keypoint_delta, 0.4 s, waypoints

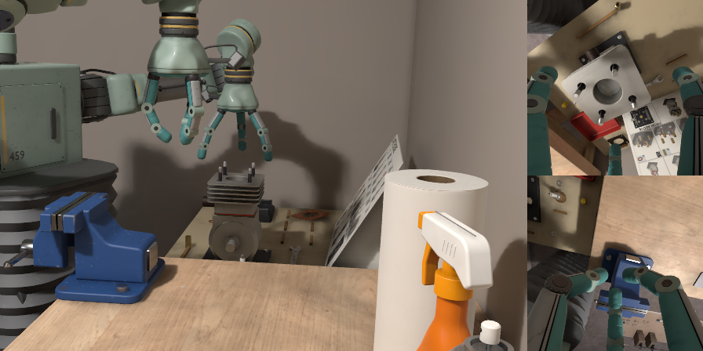R -129 145 995, 0 100 0, -36 0 -93, 22, tips 0 -19 146, 16 10 147, -16 10 146. L -51 237 1383, 1 100 0, 9 0 100, 142, tips 0 82 147, 71 -41 147, -71 -40 146. Base. Camera 494, 1 21 98, 100 -3 0

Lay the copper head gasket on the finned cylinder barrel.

R500500500502500505498500497t500500500i499500500m500500500 L506498514507501488493501514t500490500i491505500m510505500 B500500500
